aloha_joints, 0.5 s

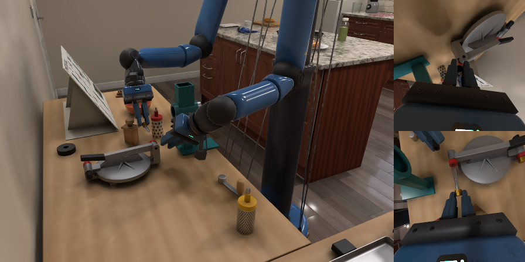R joints -16 16 80 33 -85 109, 525 40 98, 2 58 -82, 100 -4 0, 15. L joints 22 -3 95 51 -81 -128, 492 196 92, 45 -65 -62, 81 0 59, 16. Torso joints 814. Base. Camera 738 968 532, -36 -82 -45, -91 41 -1
[0.379, -0.054, 1.666, 0.887, -1.419, -2.241, 0.17, -0.282, 0.285, 1.404, 0.580, -1.485, 1.902, 0.15, 0.814, 0.000, 0.000, 0.000]

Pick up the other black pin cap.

[0.380, -0.053, 1.664, 0.887, -1.419, -2.243, 0.00, -0.309, 0.292, 1.340, 0.570, -1.423, 1.904, 0.00, 0.814, 0.000, 0.000, 0.000]
